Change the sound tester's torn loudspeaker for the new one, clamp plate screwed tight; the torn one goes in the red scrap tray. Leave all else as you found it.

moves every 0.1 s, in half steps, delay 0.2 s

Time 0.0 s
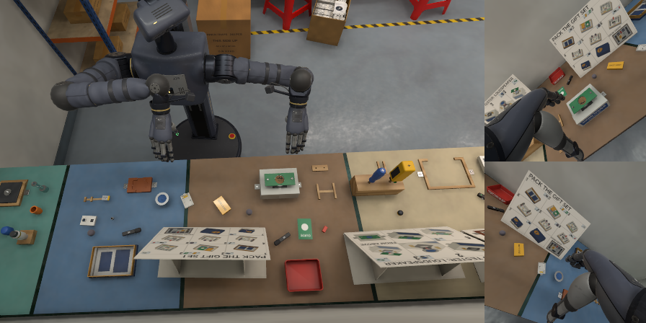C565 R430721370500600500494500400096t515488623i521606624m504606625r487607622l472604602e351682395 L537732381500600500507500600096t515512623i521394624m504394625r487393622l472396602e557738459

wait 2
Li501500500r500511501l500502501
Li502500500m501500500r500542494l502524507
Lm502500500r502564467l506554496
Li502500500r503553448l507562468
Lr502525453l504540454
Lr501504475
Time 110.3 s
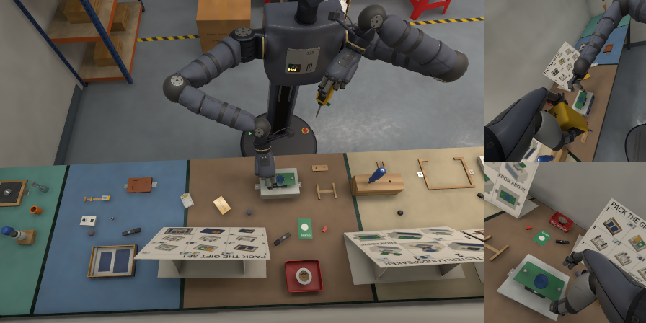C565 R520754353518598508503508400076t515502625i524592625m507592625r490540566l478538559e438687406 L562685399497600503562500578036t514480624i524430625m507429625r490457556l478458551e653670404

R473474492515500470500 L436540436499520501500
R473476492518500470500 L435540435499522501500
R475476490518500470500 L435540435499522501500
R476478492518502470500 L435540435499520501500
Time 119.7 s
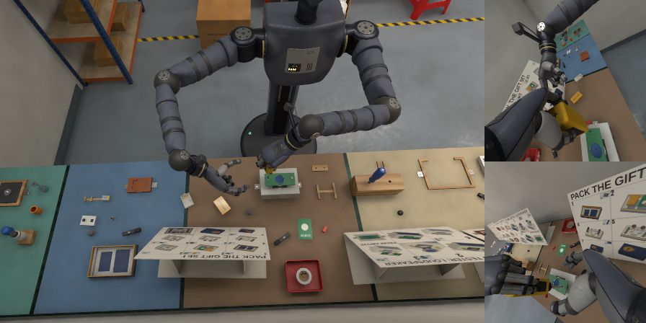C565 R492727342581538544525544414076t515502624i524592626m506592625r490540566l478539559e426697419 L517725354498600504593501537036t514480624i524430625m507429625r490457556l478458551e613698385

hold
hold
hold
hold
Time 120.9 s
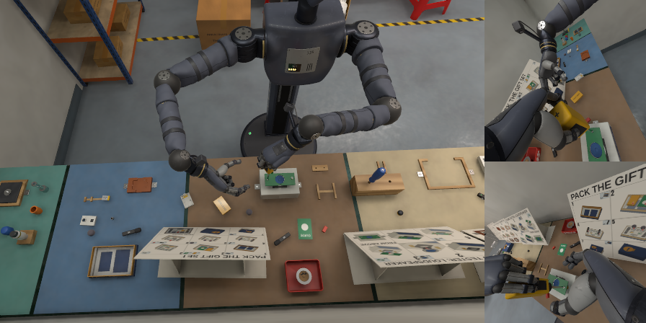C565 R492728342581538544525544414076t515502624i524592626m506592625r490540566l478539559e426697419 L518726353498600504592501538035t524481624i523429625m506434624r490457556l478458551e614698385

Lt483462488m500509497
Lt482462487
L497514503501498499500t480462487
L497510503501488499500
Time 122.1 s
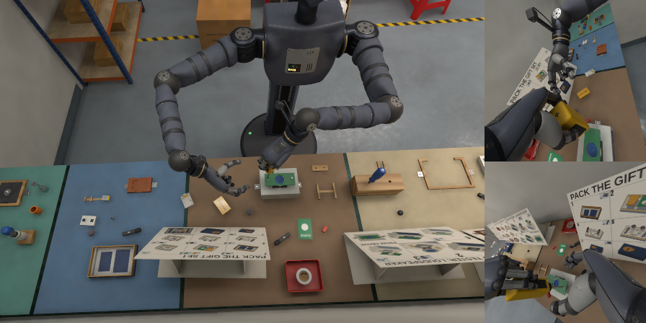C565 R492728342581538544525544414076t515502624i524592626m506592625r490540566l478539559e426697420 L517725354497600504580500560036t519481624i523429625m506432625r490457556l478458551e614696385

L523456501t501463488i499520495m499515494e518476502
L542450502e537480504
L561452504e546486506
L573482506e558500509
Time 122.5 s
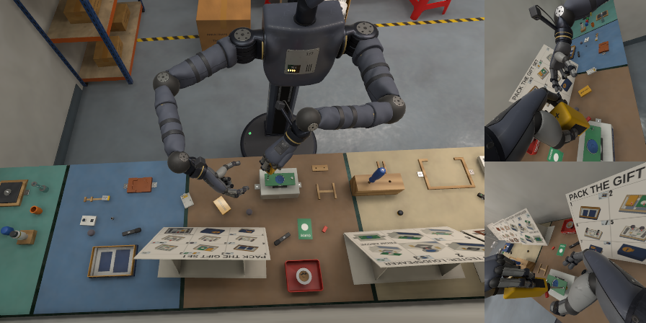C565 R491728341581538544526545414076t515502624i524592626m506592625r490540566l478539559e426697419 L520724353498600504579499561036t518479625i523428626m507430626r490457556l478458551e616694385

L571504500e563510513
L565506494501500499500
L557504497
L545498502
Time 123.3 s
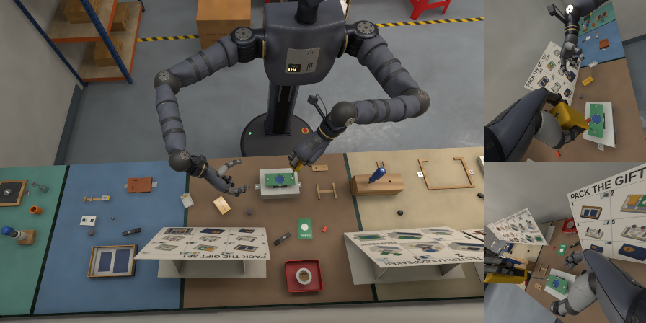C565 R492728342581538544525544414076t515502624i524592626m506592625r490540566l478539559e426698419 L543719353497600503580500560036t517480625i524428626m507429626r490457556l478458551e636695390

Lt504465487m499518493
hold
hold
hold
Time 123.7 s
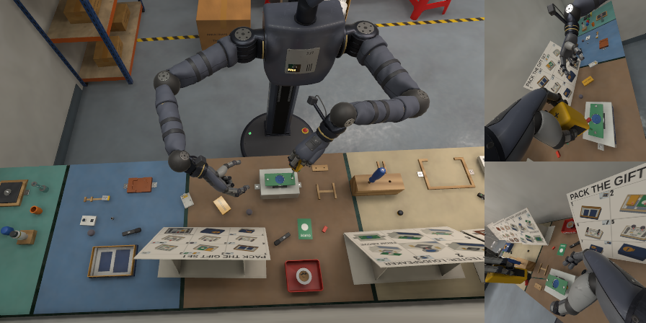C565 R492728342581538544525544414076t515502624i524592626m506592625r490540566l478539559e426698419 L542719353497600503580500560036t517480625i524428626m506430626r490457556l478458551e636695390

hold
hold
L501504504500500497500
L501512507502500496500
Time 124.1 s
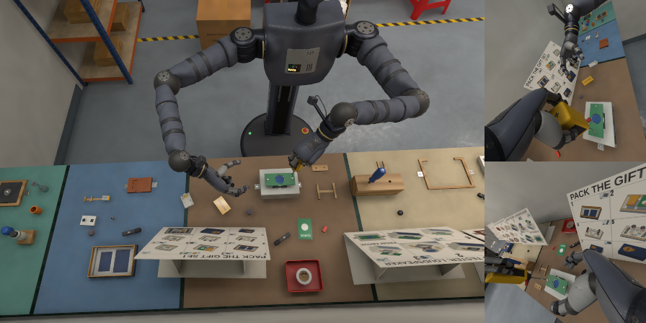C565 R492728342581538544525544414076t515502624i524592626m506592625r490540566l478539559e426698419 L542719353497600503580500560036t518480624i524428626m506430626r490457556l478458551e636695390

L501514507502500496500
L500510503
L500506500
L501506501
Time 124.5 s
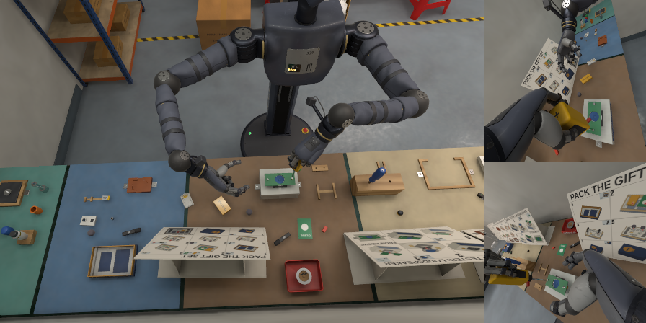C565 R492728342581538544525544414076t515502624i524592626m506592625r490540566l478539559e426698419 L543722354500600504580497560036t518480624i524428626m506430626r490457556l478458551e636695390

L501502501
hold
hold
hold
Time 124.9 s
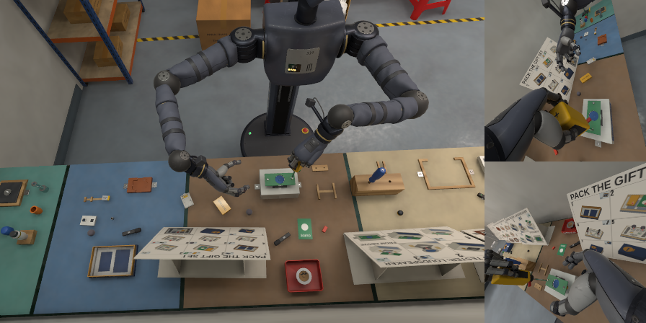C565 R492728342581538544525544414076t515502624i524592626m506592625r490540566l478539559e426698419 L543723354500600504580497560036t518480624i524428626m506430626r490457556l478458551e636696390

hold
L499498501
hold
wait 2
L500500500
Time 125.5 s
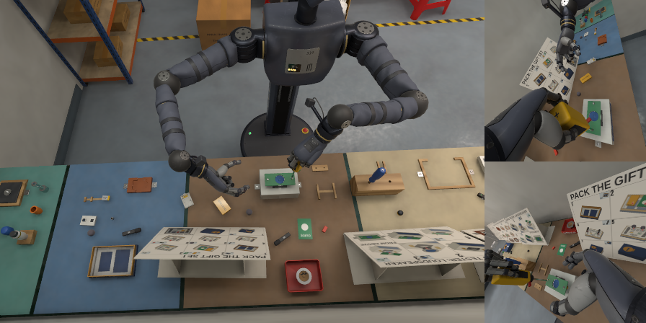C565 R492728342581538544525544414076t515502624i524592626m506592625r490540566l478539559e426698419 L542723354500600504580497560036t518480624i524428626m506430626r490457556l478458551e636696390

L500504500
L500512500
L501518501
L501518501
hold
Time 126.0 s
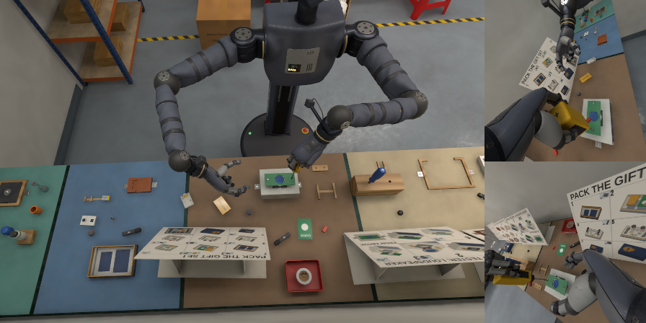C565 R492728342581538544525544414076t515502624i524592626m506592625r490540566l478539559e426697419 L542724354500600504580498560036t518480624i524428626m506430625r490457556l478458551e636697390

L501518499
hold
hold
Li497521494m499516494
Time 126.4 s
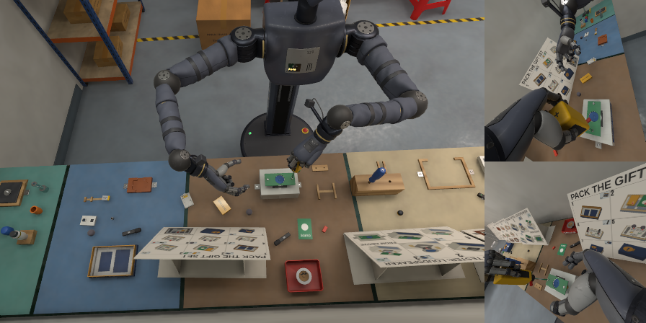C565 R492728342581538544525544414076t515502624i524592626m506592625r490540566l478539559e426697419 L542724354499600503580499560036t519480624i524428626m506430625r490457556l478458551e636697390

hold
hold
hold
hold
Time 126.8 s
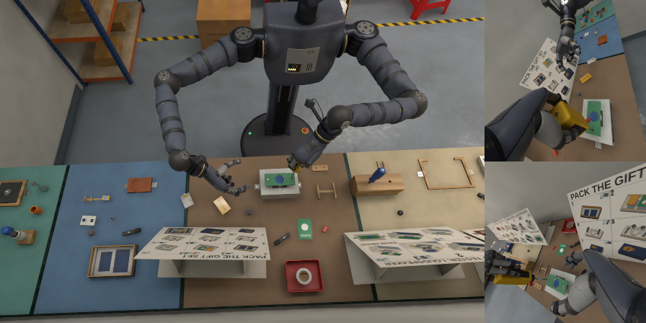C565 R492728342581538544525544414076t515502624i524592626m506592625r490540566l478539559e426698419 L542724354499600503580498560036t519480624i523428626m506430625r490457556l478458551e636697390

L503518500
hold
hold
hold
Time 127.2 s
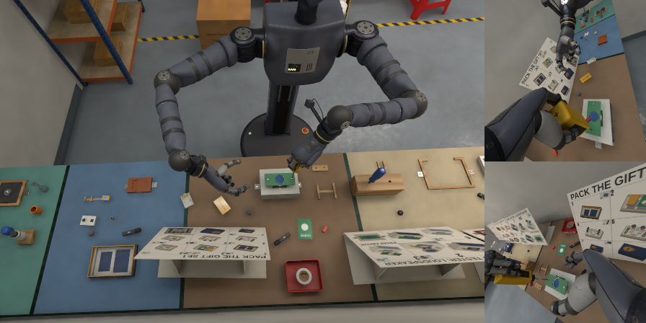C565 R492728342581538544525544414076t515502624i524592626m506592625r490540566l478539559e426698419 L542725354499600503580498560036t519480624i523428626m506430625r490457556l478458551e636697390

hold
L500518500t501465488
hold
hold
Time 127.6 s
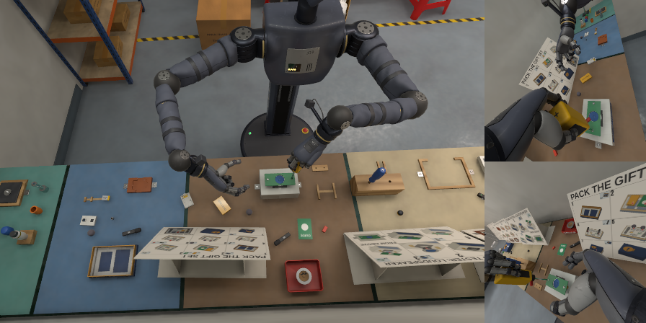C565 R492728342581538544525544414076t515502624i524592626m506592625r490540566l478539559e426698419 L542725354499600504580498560036t519480624i523428626m506430625r490457556l478458551e636698390

hold
hold
hold
Lt500465488
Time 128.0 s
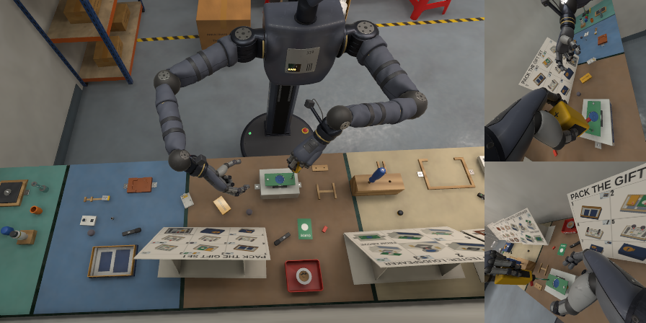C565 R492728342581538544525544414076t515502624i524592626m506592625r490540566l478539559e426698419 L542725354499600504580498560036t519480624i523428626m506430625r490457556l478458551e636698390

hold
L503516500
hold
hold
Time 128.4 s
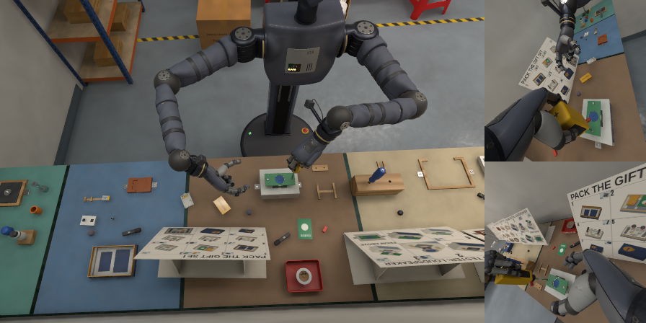C565 R492728342581538544525544414076t515502624i524592626m506592625r490540566l478539559e426698419 L542725354499600504580498560036t518480624i523428626m506430625r490457556l478458551e636698390

L500516500
hold
hold
Lt495464488m501513496
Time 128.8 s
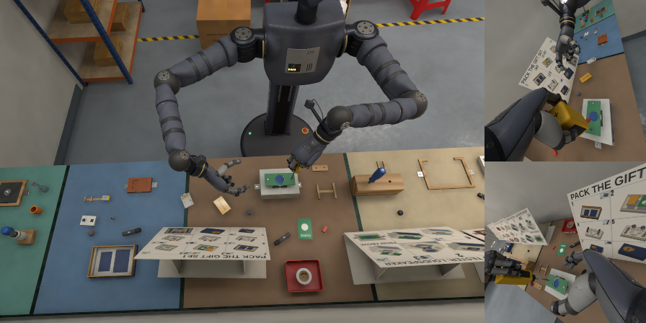C565 R492728342581538544525544414076t515502624i524592626m506592625r490540566l478539559e426698419 L542725354499600504580498560036t518480624i522428626m506430625r490457556l478458551e636698390

L499516501t488464488m501509497
Lt482464488m501506498
Lt481464488
Lt480463488
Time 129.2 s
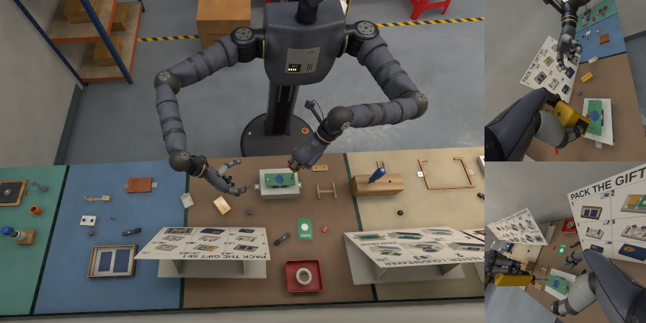C565 R492728342581539544525544414076t515502624i524592626m506592625r490540566l478539559e426698419 L543725353499600503579499562033t531480624i520429626m506436624r490457556l478458551e636698390

Lt479463487i502520494
Lt478463487
hold
hold
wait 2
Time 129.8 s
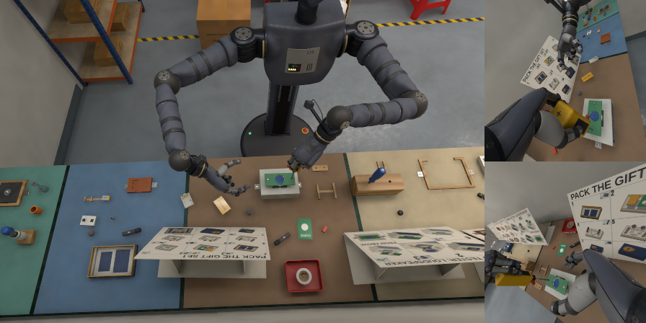C565 R492727342581538544525544414076t515502624i524592626m506592625r490540566l478539559e426698419 L543725353499600503578499563034t530480624i521428625m506435624r490457556l478458551e636698390

L500514503501500499500
L500512503501492499500
L500510503501482499500
L500506503501474499500
L501504501501474499500t481464487m501510497
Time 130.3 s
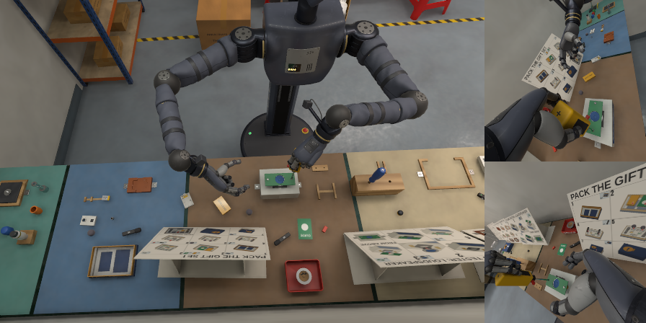C565 R492728342581538544525544414076t515502624i524592626m506592625r490540566l478539559e426698419 L543725354499600503574499567034t528480624i522428625m506434624r490457556l478458551e636697390

L501502499501476499500
L501500499500480500500
L501496499500486500500t486464487i499520495m500513495e500488500
L503494500500490500500
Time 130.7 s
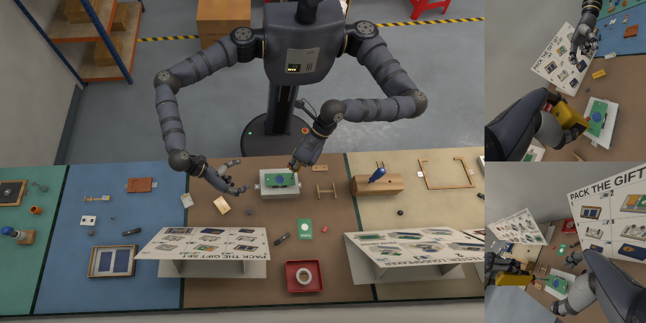C565 R492728342581538544525544414076t515502624i524592626m506592625r490540566l478539559e426698419 L542725354498600504558498581036t519480624i523428626m507431625r490457556l478458551e634695389

L503490500500492500500
L500482500
L503472503500502500500
L514458509500506500500
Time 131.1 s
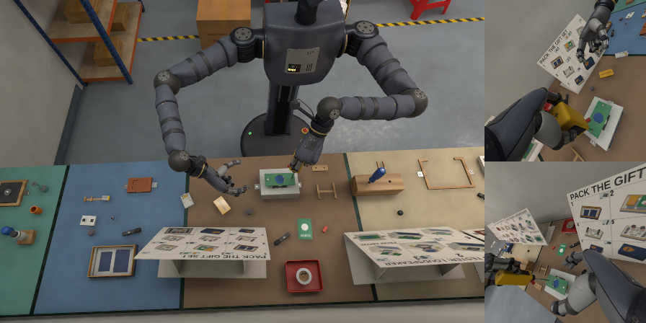C565 R492728342581538544525544414076t515502624i524592626m506592625r490540566l478539559e426697419 L543725354498600504548498588036t514480624i524428626m507430626r490457556l478458551e634693389

L529446520499512501500t504464488i497520494m498518493
L554446540497522503500
L577452557497530503500
L591490563501532499500
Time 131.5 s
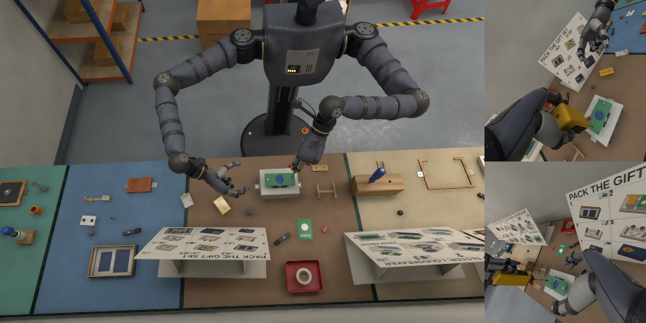C565 R491728341581538544525545414076t515502624i524592626m506592625r490540566l478539559e426697419 L545723355499600505550496587037t512479624i524427626m508428627r490457556l478458551e636692390

L593498556501532499500e595512556
L591500552503532500500
L593496553503532500500
L597494549501534499500
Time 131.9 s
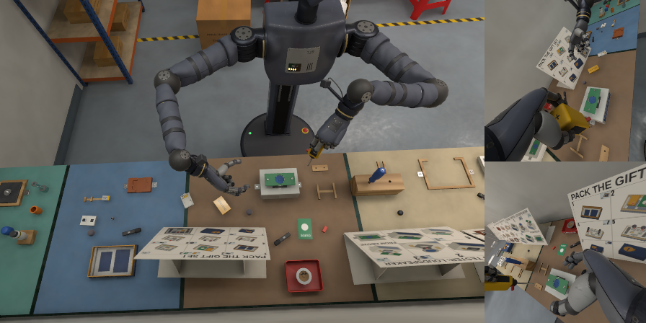C565 R492728342581538544525544414076t515502624i524592626m506592625r490540566l478539559e426697419 L563716367499600503567499574036t512479624i523427626m506428626r490457556l478458551e655693400

L602492537501534499500
L604494516503536500500
L606494497503536500500
L605496482501536499500
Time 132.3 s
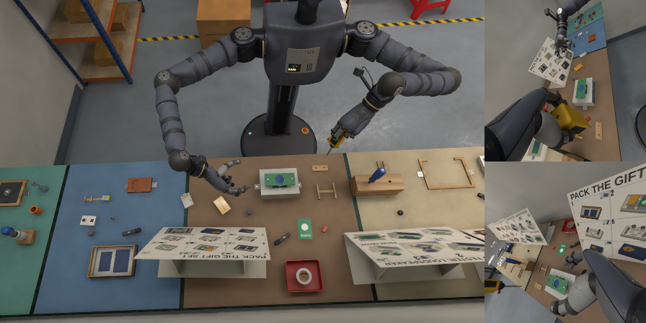C565 R492728342581538544525544414076t515502624i524592626m506592625r490540566l478539559e426697419 L583715377500600503583499556036t512479624i523427626m506429626r490457556l478458551e672697416

L600494470501534499500
L597494457501532499500t505465488m499518493e505500509
L591494446501530499500e496498493
L587494439501530499500e485496475
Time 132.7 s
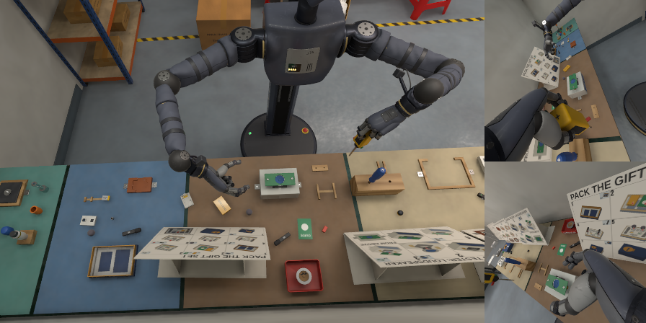C565 R492728342581538544525544414076t515502624i524592626m506592625r490540566l478539559e426697419 L606714374501600503595498532036t512479624i523427626m506429626r490457556l478458551e680700427

L583494437501528499500
L583494437501528499500
L582496438500528497500
L573512446500524497500
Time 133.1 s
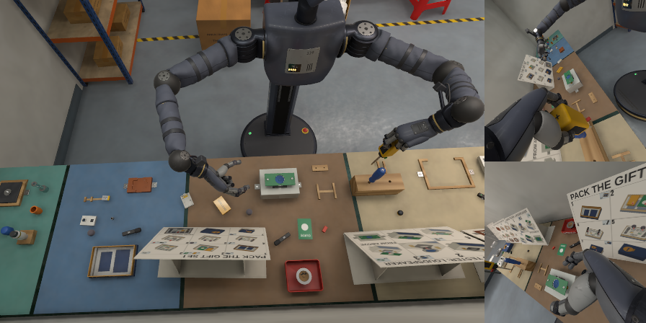C565 R492728342581538544525544414076t515502624i524592626m506592625r490540566l478539559e426697419 L625712361501600503599498511036t511479624i523428626m506429626r490457556l478458551e677699423

L557532458500520497500
L532542476
L510540491
L500522500t505465488
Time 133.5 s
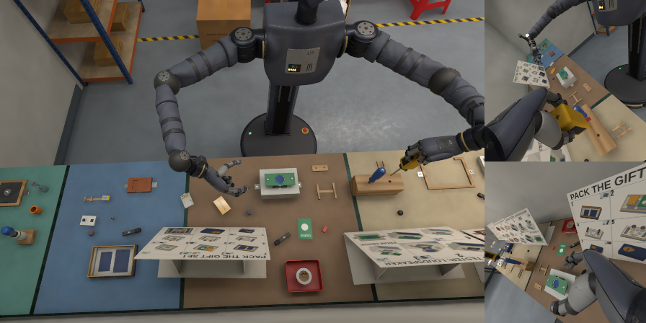C565 R492728342581538544525544414076t515502624i524592626m506592625r490540566l478539559e426697419 L641715350502600503600499493036t511479624i523428626m506429626r490457556l478458551e670697414

L498506504500500500500
L499498501
hold
hold
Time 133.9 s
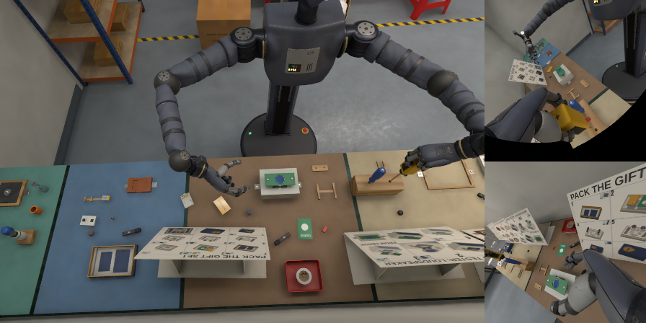C565 R492728342581538544525544414076t515502624i524592626m506592625r490540566l478539559e426697419 L643721349502600503600498491036t511479624i523428626m506429626r490457556l478458551e670700414

hold
hold
L500500503500494500500
L500502506500488500500
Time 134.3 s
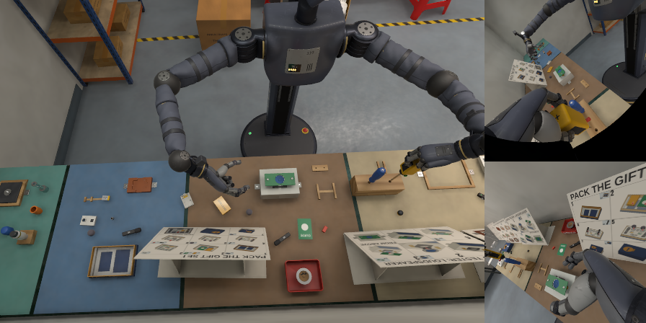C565 R492728342581538544525544414076t515502624i524592626m506592625r490540566l478539559e426697419 L643721348502600503600498491036t511479624i523428626m506429626r490457556l478458551e670700413

L501506507500484500500
L503506506500480500500
L501504504500482500500
L501502504500488500500
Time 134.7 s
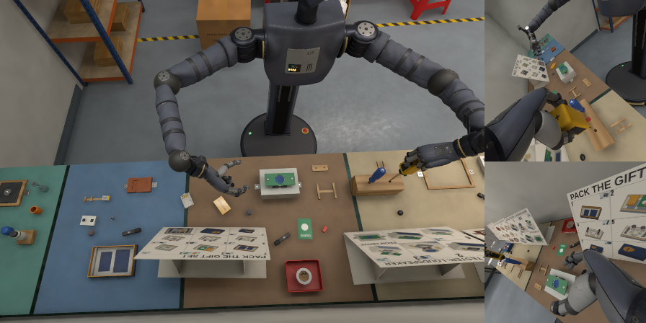C565 R492728342581538544525544414076t515502624i524592626m506592625r490540566l478539559e426697419 L643722349502600504600498501036t511479624i523428626m506429626r490457556l478458551e672701416

L500500503500494500500
L499498501
hold
hold
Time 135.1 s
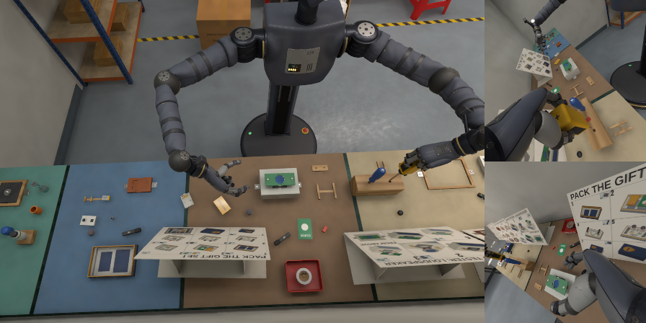C565 R492728342581538544525544414076t515502624i524592626m506592625r490540566l478539559e426697419 L643723350502600504600498508036t511479624i523428626m506429626r490457556l478458551e674702419

hold
L498502504499498496500e507494510
L498508507498498491500
L500512506499498493500
L499516501
L499520501
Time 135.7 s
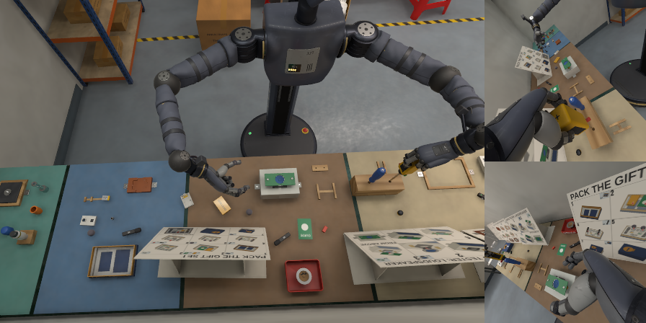C565 R492728342581538544525544414076t515502624i524592626m506592625r490540566l478539559e426698419 L643724350505600503599495509036t511479624i523428626m506429626r490457556l478458551e675701420

L499522501
L500526500
L500534500499500499500
L499542501
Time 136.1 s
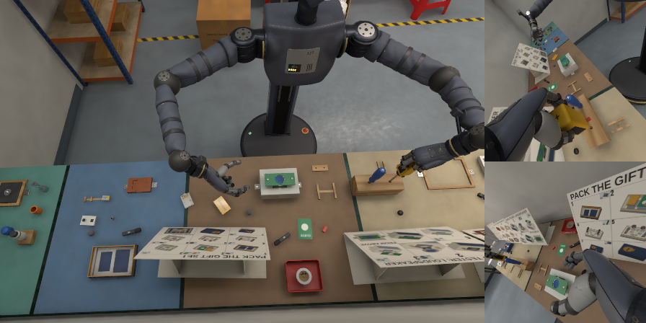C565 R492728342581538544525544414076t515502624i524592626m506592625r490540566l478539559e426698419 L643729351506600503599493510036t511479624i523428626m506429626r490457556l478458551e676703421

L500546503t505465487
L501542501
L500534500
L499518501
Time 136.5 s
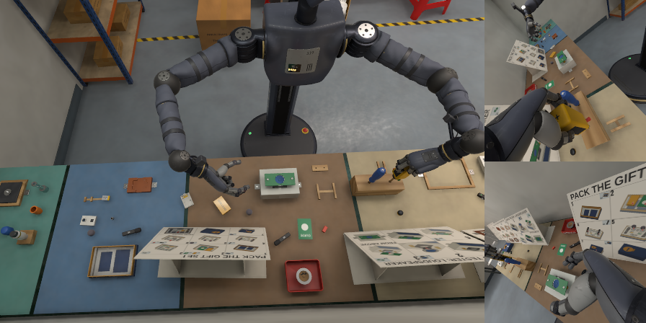C565 R492728342581538544525544414076t515502624i524592626m506592625r490540566l478539559e426698419 L643738351507600503599493510036t510479624i523428626m506429626r490457556l478458551e677706423

hold
hold
L500498500t504473492i499515496m500513495
Lt501490499i500505499m500505499
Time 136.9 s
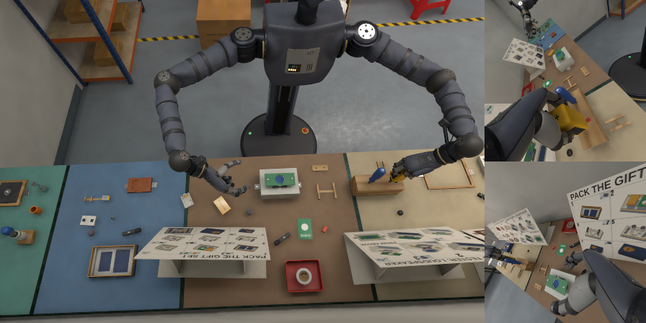C565 R492728342581538544525544414076t515502624i524592626m506592625r490540566l478539559e426697419 L643743351507600503599493510036t509480624i523428626m506429626r490457556l478458551e677708424

Lt500501500i500499500m500499500
Lt500502500i499498500m499498500
Lt501502500i499496500m499497500
Lt501503500i500496500m500496500
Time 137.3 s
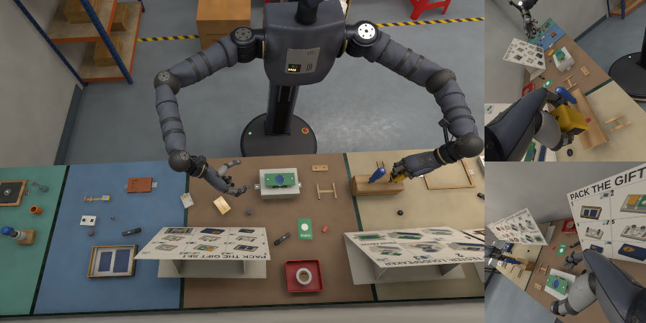C565 R492728342581538544525544414076t515502624i524592626m506592625r490540566l478539559e426697419 L643743351507600503599493510040t509482624i524427626m507427626r490457556l478458551e677708424

Lt503510500i500490499m500490499r500502503l501502503
Lt504516500i500484499m500484499r500501503l501503505
Lt504513500i500487499r500502507l500501503
Lt503507500r500501503l500501505
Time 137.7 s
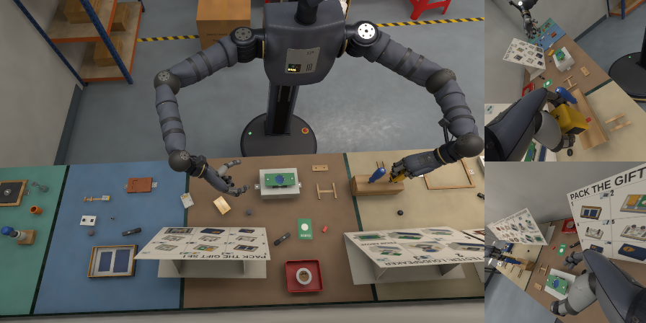C565 R492728342581538544525544414076t515502624i524592626m506592625r490540566l478539559e426697419 L643743351507600503599493510053t511488624i523420626m506420626r490458557l478459552e677708424

Li500498500r500500502
Lr500500502l501501504
L500496500
L500480500r500500502
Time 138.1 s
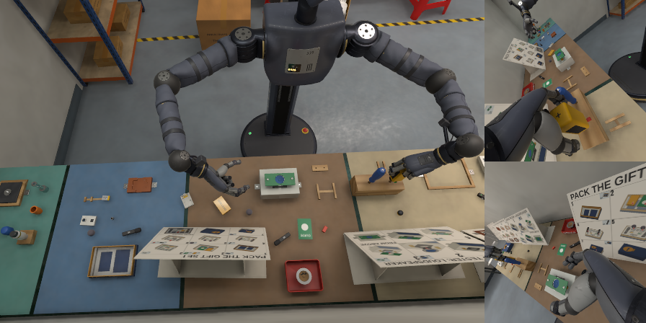C565 R492728342581538544525544414076t515502624i524592626m506592625r490540566l478539559e426698419 L643743351507600503599493510074t514498624i523409625m506409625r490459562l478461557e677708424

L500458500r500500502l500500501
L500434500
L498418504e498466491
L499414520499494501500r500501501e508466506
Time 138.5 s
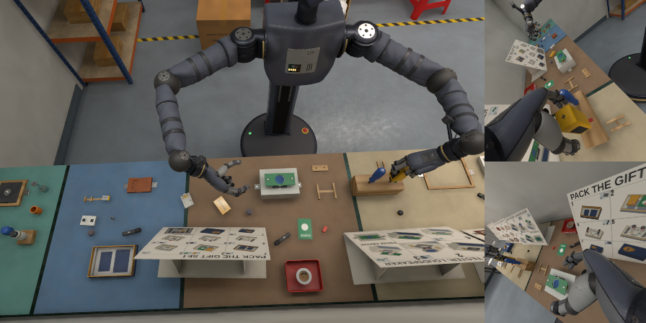C565 R492728342581538544525544414076t515502624i524592626m506592625r490540566l478539559e426698419 L643737351507600503599493510074t514498624i523409625m506409625r490459564l478461559e677707423

L500422541500488503500e520474528
L501442567498482504500e536486560
L502462585497478506500e547490590
L501476589498476507500
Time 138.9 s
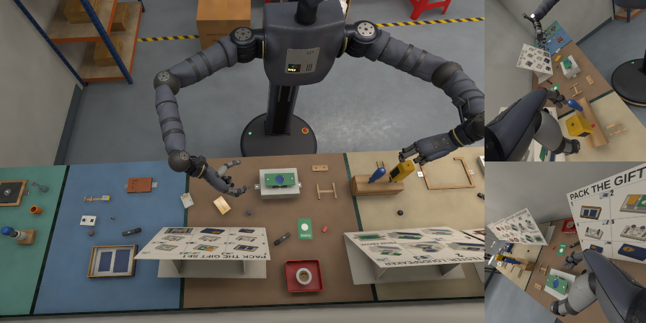C565 R492728342581538544525544414076t515502624i524592626m506592625r490540566l478539559e426697419 L642719356505600502599494516074t514498624i523409625m506409625r490460566l478461560e678701425

L499478582498478507500
L497484562498482504500
L498488542498488504500
L499494520
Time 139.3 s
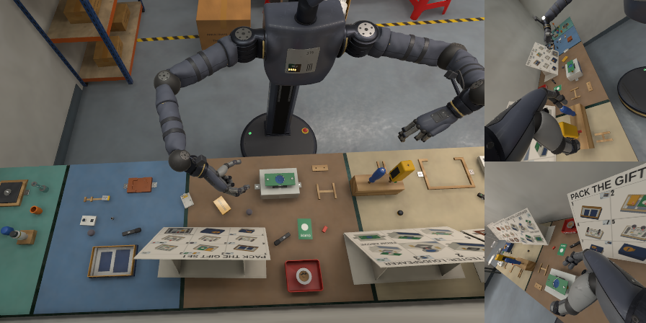C565 R492728342581538544525544414076t515502624i524592626m506592625r490540566l478539559e426698419 L642714374502600500595499532074t514498624i523409625m506409625r490460566l478461560e687698444

hold
hold
hold
hold
